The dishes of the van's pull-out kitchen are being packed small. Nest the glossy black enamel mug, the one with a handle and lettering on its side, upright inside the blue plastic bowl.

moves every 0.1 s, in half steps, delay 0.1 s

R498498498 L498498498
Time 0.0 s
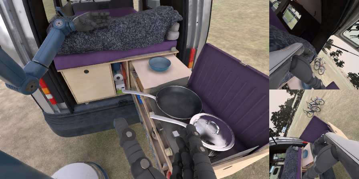C543 R511558281484504599590542513136t521485675i530648677m506649678r482650673l460647646e412587152 L443552478592500460460511409137t521515675i530352677m506351678r482350673l460353646e336608386

hold
Li501500500m501500500r500515502l500503502
Li503500500m502500500r501559491l502531509
Lm503500500r502584458l509576494
Li503499500r503571425l511586454
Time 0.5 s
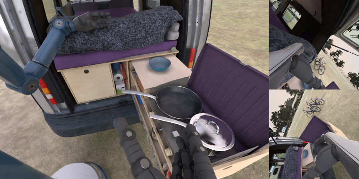C543 R511558281484504599590542513136t521485675i530648677m506649678r482650673l460647646e412587152 L443552479592500460460511409137t521515675i532352677m508351678r483411661l464391655e336608386

Lr501533434l506555433
Lr501506465l502516452
Lr501500491l499498479
Li500501500r501500497l501499493
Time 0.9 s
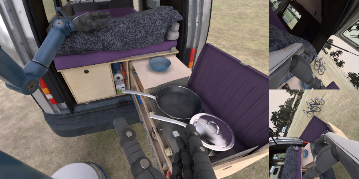C543 R511558281484504599590542513136t521485675i530648677m506649678r482650673l460647646e412587152 L443552478592500460460511409137t521516675i534352677m509351678r485443596l469446591e335608386

L503492486502500502500t500496501i500504501m500504500l501499495
L513488465503500508500t500493501i500506500m500507500
L523482442503498514500t500492501i500506499m500510500
L529478425506498518500t500494501i500506499m500505500
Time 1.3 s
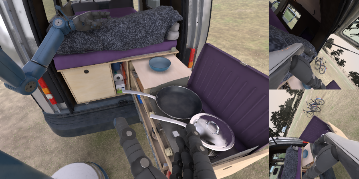C543 R511558281484504599590542513136t521485675i530648677m506649678r482650673l460647646e412587152 L446551472592505461460510409129t522509676i534361679m509358678r486443594l470445585e333608384

L538476410508500521500t500494500i500501499m500505500
L545476399508502525500t500497500m500501500e486494505
L550482395509504527500t500489502i500505501m500506500r500499498l500500498e500494516
L554490394509504529500t500499500i500502500m500502500r500499500l501500500e507492529
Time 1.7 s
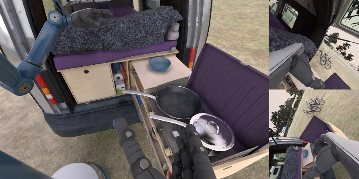C543 R511558281484504599590542513136t521485675i530648677m506649678r482650673l460647646e412587152 L455548452589523461459508409119t522502677i534363678m509362678r486443593l470445585e329607384

L559500398509506533500t500495500i500503500m500503500l501500500e516490545
L561508402507508533500t500485500i500507500m500507500r500500497l501499497
L564520408505510536500t500502499i500499500m500501500r500500501l500499500
L564534414503508536500m500498500r500500501l500500501
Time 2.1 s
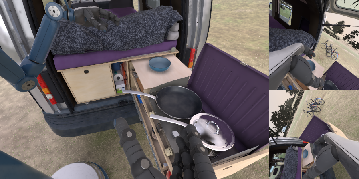C543 R511558281484504599590542513136t521485675i530648677m506649678r482650673l460647646e412587152 L466550434581543460455502411102t522492678i533370678m509368678r486443592l470444583e333606391

L563544418501506536500
L561552420499504534500
L557556420499500532500
L551560419501494530500t500501500
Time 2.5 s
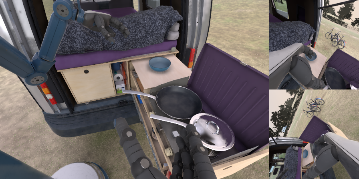C543 R511558281484504599590542513136t521485675i530648677m506649678r482650673l460647646e412587152 L481563415565563459454490412116t521501676i534365678m509365678r486443594l470444585e348603403

L544562413502490526500
L536564410504488522500
L529566407506484520500
L521566406505482516500
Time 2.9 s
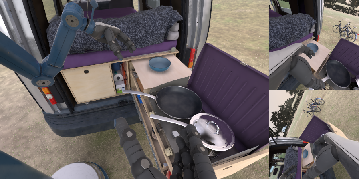C543 R511558281484504599590542513136t521485675i530648677m506649678r482650673l460647646e412587152 L488578397558575467466485407117t521502676i534365678m509364678r486443594l470444585e360607396

L517566404507480509500e532524435
L513568402507480507500e517524430
L509570405508482503500e507524423
L507572405508482501500e496522420
